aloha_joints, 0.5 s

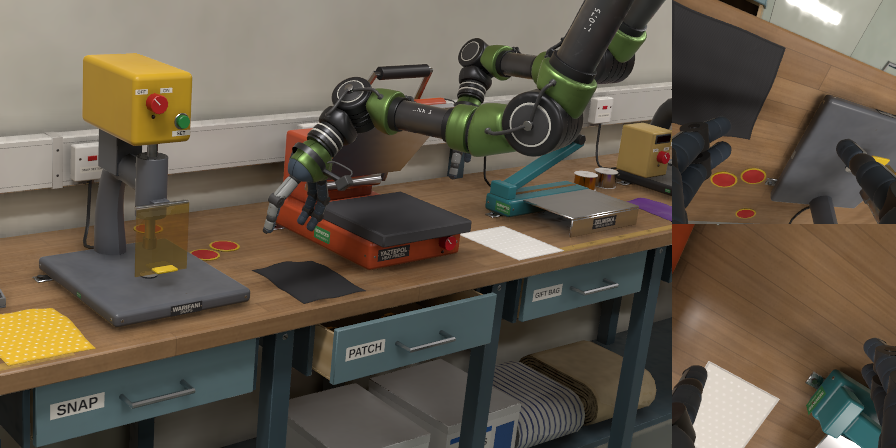R joints 27 26 60 32 -107 52, 561 -397 124, 7 -2 -100, 24 -97 4, 126, tips 0 -75 146, 12 74 147, -12 74 147. L joints -6 14 76 -47 -77 -83, 618 257 135, 26 7 -96, 16 98 12, 89, tips 0 53 146, 12 -52 147, -12 -52 147. Torso joints 813. Camera -278 1887 733, 42 -85 -30, -88 -46 8
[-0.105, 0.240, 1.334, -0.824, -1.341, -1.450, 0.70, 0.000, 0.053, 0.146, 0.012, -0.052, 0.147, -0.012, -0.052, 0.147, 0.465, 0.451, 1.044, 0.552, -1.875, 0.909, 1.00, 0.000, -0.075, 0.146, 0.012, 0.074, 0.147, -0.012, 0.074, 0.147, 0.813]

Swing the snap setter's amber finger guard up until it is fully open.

[-0.090, 0.305, 1.247, -0.827, -1.540, -0.932, 0.38, 0.000, 0.032, 0.146, 0.012, -0.030, 0.147, -0.012, -0.030, 0.147, 0.465, 0.452, 1.043, 0.552, -1.875, 0.908, 1.00, 0.000, -0.075, 0.146, 0.012, 0.074, 0.147, -0.012, 0.074, 0.147, 0.813]
